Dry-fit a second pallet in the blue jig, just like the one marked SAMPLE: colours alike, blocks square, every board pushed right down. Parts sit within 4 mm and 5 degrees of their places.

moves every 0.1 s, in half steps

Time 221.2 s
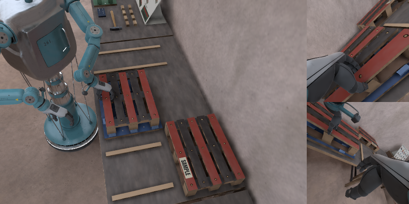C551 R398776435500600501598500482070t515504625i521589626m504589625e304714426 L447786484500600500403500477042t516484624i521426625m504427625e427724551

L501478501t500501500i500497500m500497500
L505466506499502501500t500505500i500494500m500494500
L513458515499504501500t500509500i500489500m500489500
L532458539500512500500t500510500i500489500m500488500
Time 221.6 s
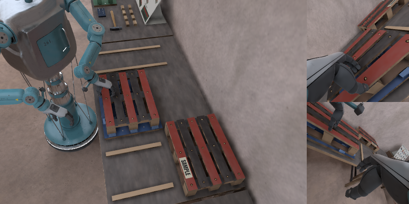C551 R398776435500600501598500482070t515504625i521589626m504589625e304714426 L448780486500600499402500478055t516489625i521419625m504419625e431722553

L550462565501520501500i500492500m500492500e573478579
L560470586501524501500e579478604
L560478594501526501500e570480615
L554482599500526500500e557482624
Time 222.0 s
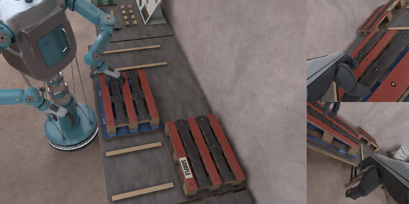C551 R398776435500600501598500482070t515504625i521589626m504589625e304714426 L458774500500600500400500492069t516495625i521412625m504411625e446718573

L546480603500526500500t499500500
L539480607500526500500
L532482608501526501500
L523484610501526501500e506474634
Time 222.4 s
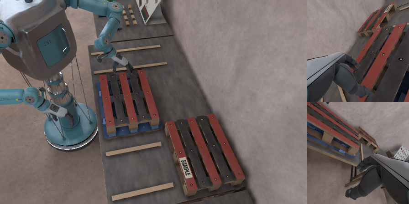C551 R398776435500600501598500482070t515504625i521589626m504589625e304714426 L469769524500600499401500514069t515496624i521411625m504411625e453714601

L516484611501526501500e494470634
L508482614500526500500e479470636
L502480613501526499500
L493482613503526500500
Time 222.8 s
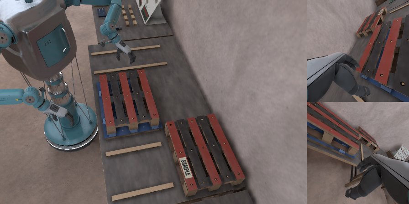C551 R398776435500600501598500482070t515504625i521589626m504589625e304714426 L471765548500600500405501533069t515496625i521411625m504411625e450708630

L490484606501524501500
L487486584501518501500
L488490559500512500500
L494496529500506500500
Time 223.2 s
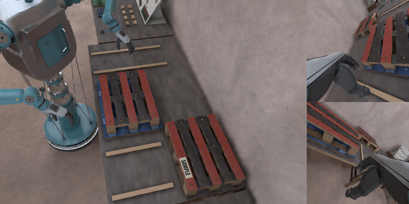C551 R398776435501600501598500482070t515504625i521589626m504589625e304714426 L468762566500600500411500546069t515496625i521411625m504411625e439704650

hold
hold
hold
hold
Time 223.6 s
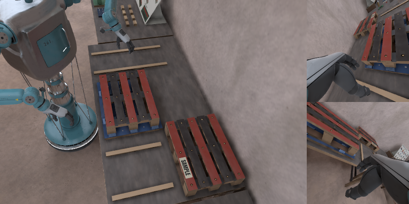C551 R398776435500600501598500482070t515504625i521589626m504589625e304714426 L468762567500600500411500546069t515496625i521411625m504411625e438703651

hold
hold
hold
hold
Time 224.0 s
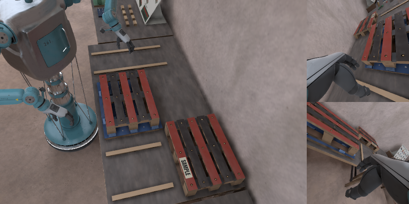C551 R398776435500600501598500482070t515504625i521589626m504589625e304714426 L468762567500600500411500546069t515496625i521411625m504411625e438703651

hold
hold
hold
hold
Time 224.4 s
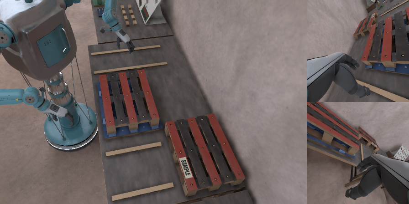C551 R398776435500600501598500482070t515504625i521589626m504589625e304714426 L468762567500600500411500546069t515496625i521411625m504411625e438703651

done
